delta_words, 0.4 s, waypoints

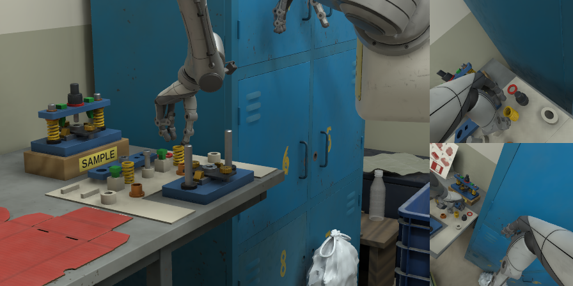R 209 153 1771, 7 99 -14, -84 14 52, 104, tips 9 -10 133, 25 112 135, 7 113 135, -11 113 131. L -89 395 1622, 0 100 0, 74 0 -68, 36, tips 14 -25 134, 26 -77 136, 7 -77 135, -11 -43 71. Camera 466, 0 25 97, 100 1 0

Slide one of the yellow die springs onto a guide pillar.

R right 0 L down 27 away 2 tipaway 0 open 1t500500500r500500499
